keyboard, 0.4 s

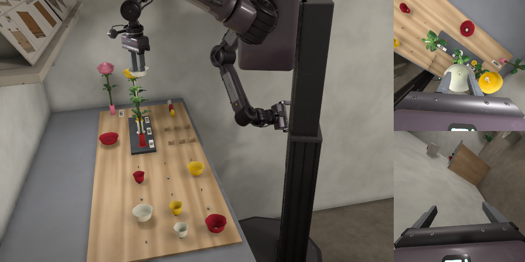R 431 719 1492, 91 18 37, 9 79 -61, 110. L -228 400 1269, 0 100 0, -66 0 75, 39. Base. Camera 1552, -2 46 89, 100 4 0

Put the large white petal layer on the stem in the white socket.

L> a9 s6 z2
